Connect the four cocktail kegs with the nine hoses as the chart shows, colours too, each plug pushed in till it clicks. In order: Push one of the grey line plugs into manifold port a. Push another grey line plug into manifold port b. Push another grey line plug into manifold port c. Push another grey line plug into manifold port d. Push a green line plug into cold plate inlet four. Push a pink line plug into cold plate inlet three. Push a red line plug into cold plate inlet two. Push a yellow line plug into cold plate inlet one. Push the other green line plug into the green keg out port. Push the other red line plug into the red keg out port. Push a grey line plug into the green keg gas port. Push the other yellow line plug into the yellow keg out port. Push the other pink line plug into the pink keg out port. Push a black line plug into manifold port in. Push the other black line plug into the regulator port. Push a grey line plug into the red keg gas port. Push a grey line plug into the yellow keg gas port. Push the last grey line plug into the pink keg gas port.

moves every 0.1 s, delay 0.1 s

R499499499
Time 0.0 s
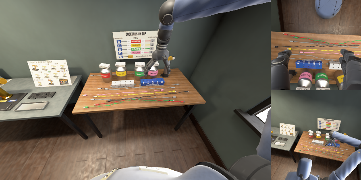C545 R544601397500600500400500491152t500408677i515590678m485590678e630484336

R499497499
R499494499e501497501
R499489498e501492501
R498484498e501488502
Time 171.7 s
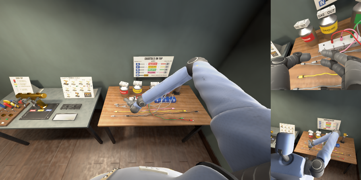C545 R488700409480557580591542493028t500474659i515524660m485524660e599576372

R487486493485501511500e529511488
R483489493484503510500e511506494
R481494493484506509500
R480499494484508507500
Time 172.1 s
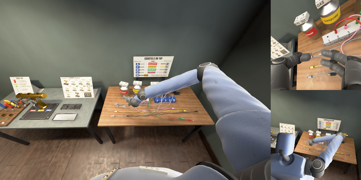C545 R481694406469570564581555479028t500474659i515524660m485524660e611581367

R480505496484509505500
R481507497485511504500
R482510497485513502500
R482512498486513501500
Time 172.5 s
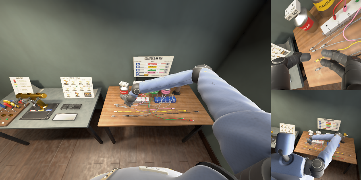C545 R474696404471581551571554455028t500474659i515524660m485524660e604586369

R481513499488514499500
R482514499488515498500
R481515499489515497500
R481515499490515496500e454508506
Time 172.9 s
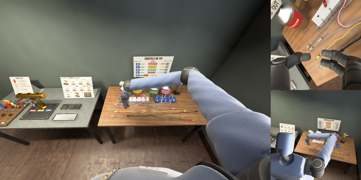C545 R466703403480590539559543431028t500474659i515524660m485525660e589591372

R480516498490516496500e450500507
R479515498490516496500
R477515498490516496500
R477517498489515496500
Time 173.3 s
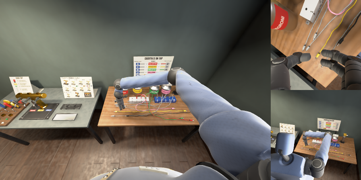C545 R460709402491595529544530416028t500474659i515524660m485524660e569593374

R477519497489515497500e452511496
R478521497490516498500e457511494
R482526498490516500500e466518491
R489531498491514501500
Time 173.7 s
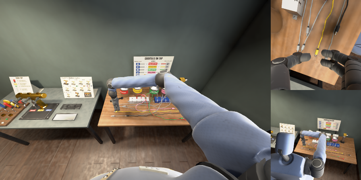C545 R449719401501599512521511403028t500474659i515524660m485525660e550599372

R495530500494511501500
R498526499496507502500
R500514499
R500504499500501501500
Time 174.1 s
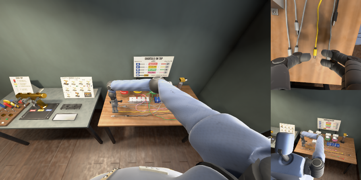C545 R447732401501600500504500400028t500474659i515524660m485524660e543608368

hold
R499498499
hold
hold
